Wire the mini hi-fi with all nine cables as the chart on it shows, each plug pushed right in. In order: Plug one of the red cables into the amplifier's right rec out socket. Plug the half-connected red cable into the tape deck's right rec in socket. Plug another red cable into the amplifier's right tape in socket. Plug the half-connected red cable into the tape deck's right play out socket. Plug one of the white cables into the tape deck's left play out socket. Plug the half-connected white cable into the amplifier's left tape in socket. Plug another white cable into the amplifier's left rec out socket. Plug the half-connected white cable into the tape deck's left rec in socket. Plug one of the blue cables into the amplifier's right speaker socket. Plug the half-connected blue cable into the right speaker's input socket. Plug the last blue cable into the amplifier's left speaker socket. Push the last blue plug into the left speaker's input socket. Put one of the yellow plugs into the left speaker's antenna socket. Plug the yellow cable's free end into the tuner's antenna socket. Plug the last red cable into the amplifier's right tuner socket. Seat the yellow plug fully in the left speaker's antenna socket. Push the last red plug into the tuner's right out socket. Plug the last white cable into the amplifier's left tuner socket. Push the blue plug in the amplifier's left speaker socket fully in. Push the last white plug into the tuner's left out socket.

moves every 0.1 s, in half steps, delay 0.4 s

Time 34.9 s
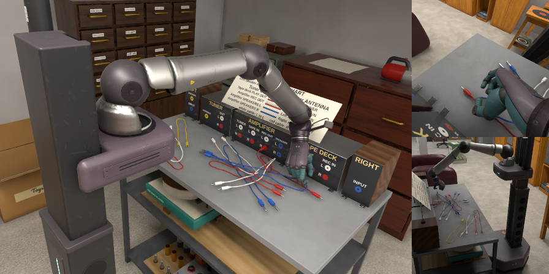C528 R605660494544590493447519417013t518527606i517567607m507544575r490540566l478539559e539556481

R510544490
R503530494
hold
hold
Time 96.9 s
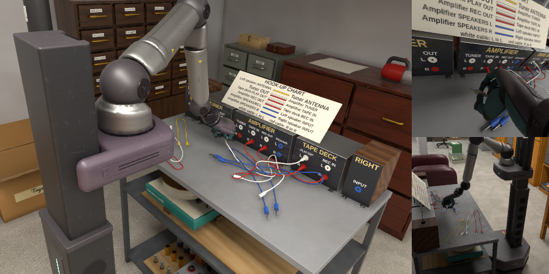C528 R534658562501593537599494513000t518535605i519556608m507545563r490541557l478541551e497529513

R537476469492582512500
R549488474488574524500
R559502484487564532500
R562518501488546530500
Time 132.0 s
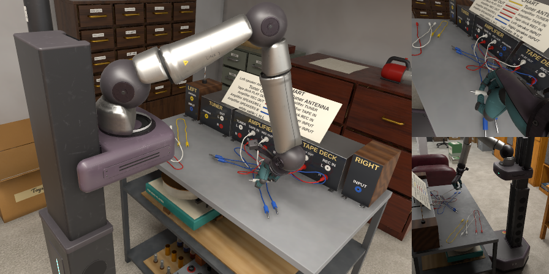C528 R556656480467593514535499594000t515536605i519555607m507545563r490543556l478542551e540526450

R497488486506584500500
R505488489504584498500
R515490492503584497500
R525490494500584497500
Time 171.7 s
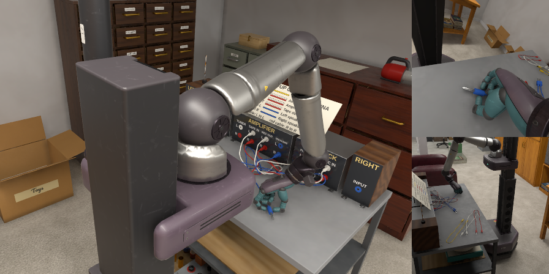C528 R568674466498599486401500515009t518529606i518563607m506543574r490540566l479539559e565543460

Ri500496501
Rt500503500i500499500
R500502497t500510497i501494496m500500498r500500498l500501498
R500496497t501515494i503488493m500500497r500500497l501500497
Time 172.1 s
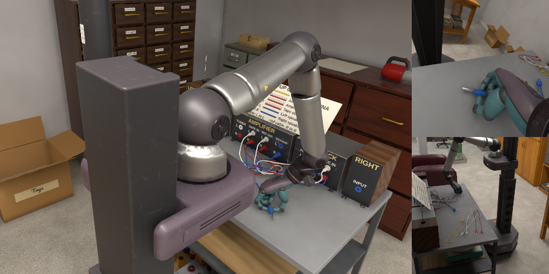C528 R567674466498599486401500515006t518529605i519558607m506543574r490540566l479539559e565543460

R500488497t501514494i503486492m500500497r500500497l501501497
R500478497500504500500t501515493i503484491m500500497r500500497l501501498
R503464494500516500500t501513494i503485492m500500497r500500497l501500498
R504456493500530500500t500508496i502489494m500500497r500500497l500500498
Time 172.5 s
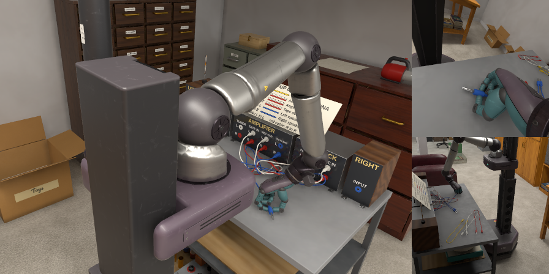C528 R567674466498599486401500515003t518532605i519556607m507543573r490540565l478539559e565543460

R507452487500550500500t500505497i501491495m500500497r500500497l500500498
R508452486500566500500m500500497l500500498
R511458483499576501500m500500497r500501497l500501498e528448438
R511464483499582501500m500500497l500501498
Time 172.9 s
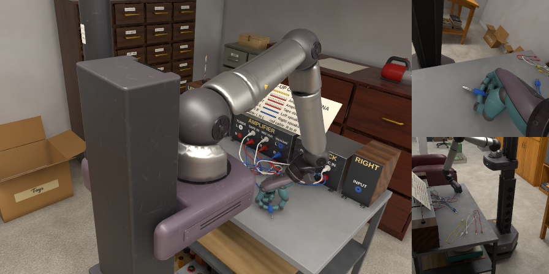C528 R567672466497599486402500517001t518534606i519556608m507544569r490540561l479540555e565540459

R512470481499584501500
R511474480499586501500m500501498r499501499l500501499
R511476480499586501500
R511480480499586501500
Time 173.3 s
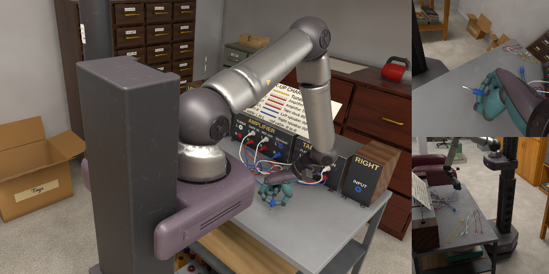C528 R569665464493599487412500547002t518533606i518556608m507544565r490541558l479540553e568532453

R512482478500586503500
R511484480501582501500
R507488484500560500500e516480446
R503494489500534500500
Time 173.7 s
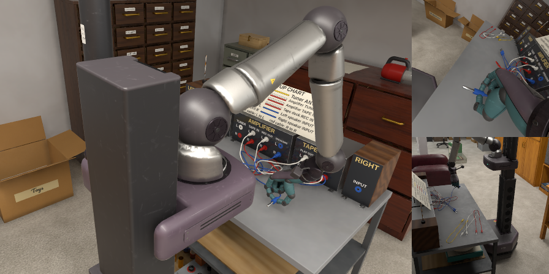C528 R570660462487599491442500582002t518533606i518556608m507544563r490542556l478542551e572525442

hold
hold
hold
R499498499
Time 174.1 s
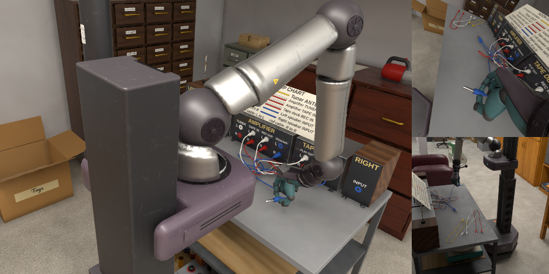C528 R572658460484599497483500598002t518533606i518556608m507545562r490542556l478542551e575521432

hold
hold
hold
R499498501
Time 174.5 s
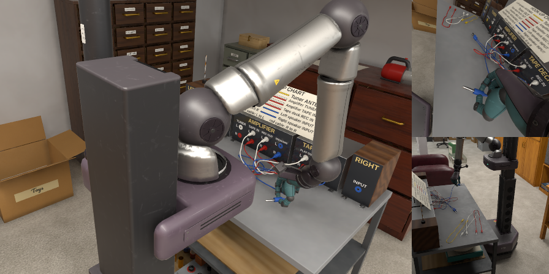C528 R572658459484599498489500599002t518533606i518556608m507545562r490542556l478542551e575520430

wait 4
R503496491500526500500
R505492486500552500500
R509488481500574503500
R511486480500582503500
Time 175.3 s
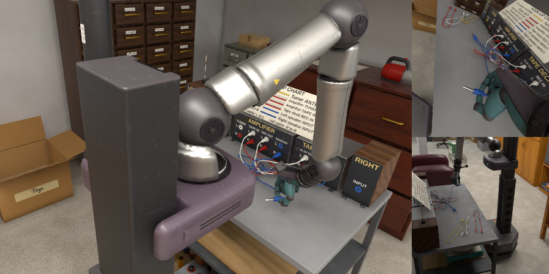C528 R572657459484599498489500599002t518533606i518556608m507545562r490542556l478542551e575520430

R514488480500586503500
R515490481501586501500
R519490483501586501500
R522490482500586500500
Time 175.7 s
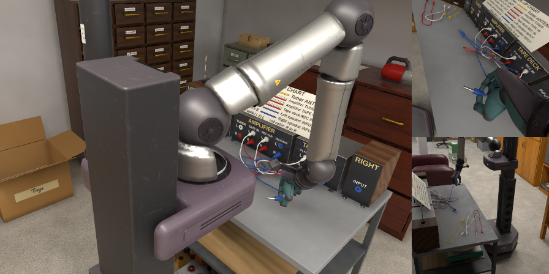C528 R573656458483598503515500599002t518533606i518556608m507545562r490542556l478542551e576519427

R526490484500588500500e476496549
R529492487500588500500t500508496i502489494r500501500e470496554
R534492491501588501500t500509495i502488493e469496556
R538492492501586501500t501511494i503486492
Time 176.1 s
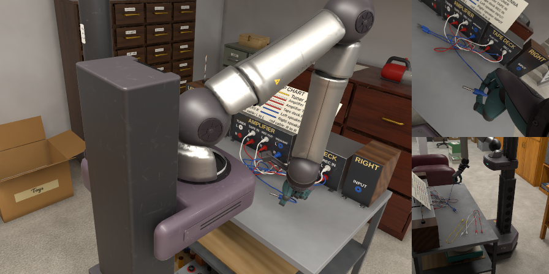C528 R575655456484598511553500585002t518533606i518556608m507545562r490542556l478542551e575517426

R545492496503586500500t501513493i501485490
R551496499503586500500t503514491i499484489
R562498507501586499500t503515491
R574500512501586499500
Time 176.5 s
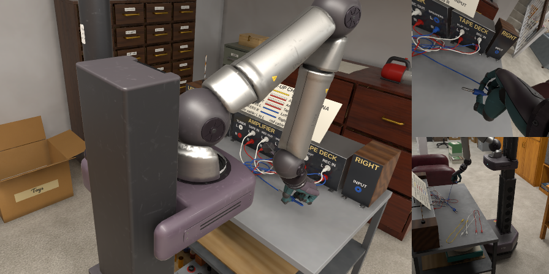C528 R580654455490598517586500551002t518534606i520556608m507545562r490542556l478542551e571517433

R591502520503584500500
R604504527504582498500
R613508535504576498500e456532572
R616512544506568497500e483542553
